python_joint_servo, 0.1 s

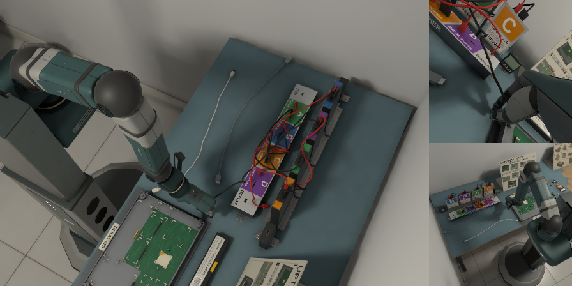R joints 93 60 122 -43 -5, 44 -464 30, -6 -7 -100, 1 -100 7, 0, tips 13 34 126, 17 52 126, 6 44 68. Torso joints 768. Base. Camera -303 -807 1431, 36 28 -89, 49 -87 -7
arm.servo_j([1.631, 1.055, 2.125, -0.754, -0.089])
arm.gripper.move(0.000)
arm.move_thumb(0.013, 0.034, 0.126)
arm.move_index(0.017, 0.052, 0.126)
arm.move_middle(0.006, 0.044, 0.068)
torso.move(0.768)
base.move(0.000, 0.000, 0.000)

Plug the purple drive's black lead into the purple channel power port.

arm.servo_j([1.634, 1.051, 2.127, -0.752, -0.097])
arm.move_thumb(0.016, 0.046, 0.123)
arm.move_index(0.017, 0.045, 0.124)
